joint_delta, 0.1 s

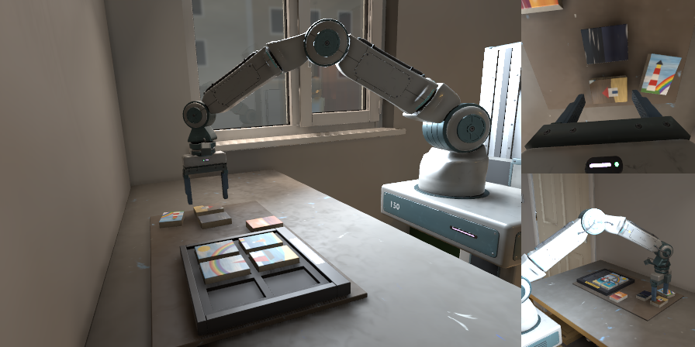R joints 17 51 -11 71 10 59 -121, 643 -250 54, -1 0 -100, 100 3 -1, 87. Torso joints 506. Base. Camera 757 583 291, -30 -93 -21, -95 32 -5

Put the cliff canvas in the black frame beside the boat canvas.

R499504501499500497502500 B500500500
